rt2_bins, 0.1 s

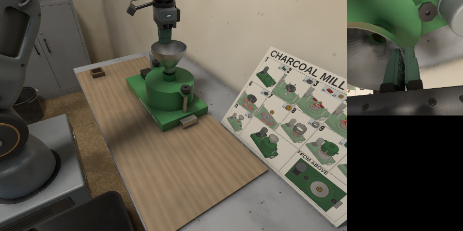R 554 177 259, -1 -1 -100, 23 97 -1, 5. Base. Camera 243 -420 521, 37 64 -67, 87 -50 1

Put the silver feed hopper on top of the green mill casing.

0 128 127 124 128 128 128 255 128 128 128
